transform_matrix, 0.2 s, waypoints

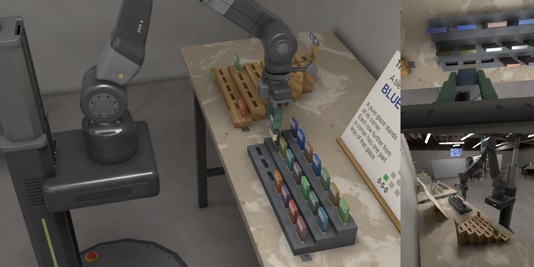R 487 -101 984, 0 -1 -100, 1 -100 1, 35. Base. Camera 88 -1206 1802, 14 79 -59, 98 -20 -3
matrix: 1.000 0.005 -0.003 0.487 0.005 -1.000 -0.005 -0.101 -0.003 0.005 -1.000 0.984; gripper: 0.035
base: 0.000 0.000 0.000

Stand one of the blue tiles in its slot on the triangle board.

matrix: 1.000 0.006 -0.001 0.505 0.006 -1.000 0.000 -0.049 -0.001 0.000 -1.000 0.992; gripper: 0.000
